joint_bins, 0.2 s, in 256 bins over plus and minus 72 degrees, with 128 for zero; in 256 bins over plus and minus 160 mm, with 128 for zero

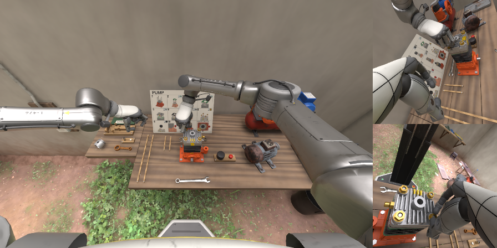R joints 76 25 -75 73 117 -83 -93, 590 6 218, 0 -1 -100, -88 48 -1, 0, tips 18 39 122, 20 64 123, 7 48 69, -11 45 61. L joints 65 80 -86 129 61 -32 24, 549 235 278, 0 0 -100, -61 79 0, 13, tips 16 -30 122, 18 -72 123, 7 -47 80, -11 -43 71. Torso joints 845. Base. Head 0 49. Camera 135 2 781, 66 0 -75, 0 -100 0

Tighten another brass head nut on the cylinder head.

126 131 129 133 127 135 137 1 128 128 129 128 128 128 128 128 127 127 129 127 128 128 128 128 128 128 128 34 128 128 128 128 128 128 128 128 128 128 128 128 128 128 128 128 128 128
